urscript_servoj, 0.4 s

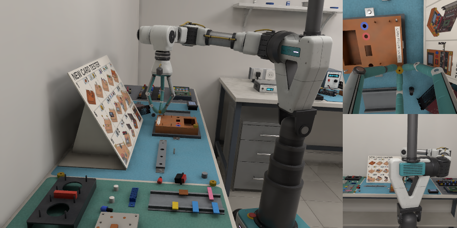R joints 99 40 -93 94 -86 89 -80, 547 -112 60, 0 2 -100, 69 -72 -1, 13, tips 0 -13 199, 11 6 199, -11 6 199. Torso joints 291. Base. Camera 739 961 398, -21 -93 -31, -98 20 6
servoj([1.7343, 0.6896, -1.6211, 1.6354, -1.5040, 1.5509, -1.3927])
rq_move(236)
set_thumb([0.000, -0.013, 0.199])
set_index([0.011, 0.006, 0.199])
set_middle([-0.011, 0.006, 0.199])
set_torso([0.291])
set_base([0.000, 0.000, 0.0000])

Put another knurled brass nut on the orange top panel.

servoj([1.7291, 0.6855, -1.6215, 1.6300, -1.5066, 1.5455, -1.3946])
rq_move(254)
set_thumb([0.000, -0.007, 0.197])
set_index([0.004, 0.002, 0.196])
set_middle([-0.004, 0.000, 0.196])
set_base([0.000, 0.000, -0.0003])
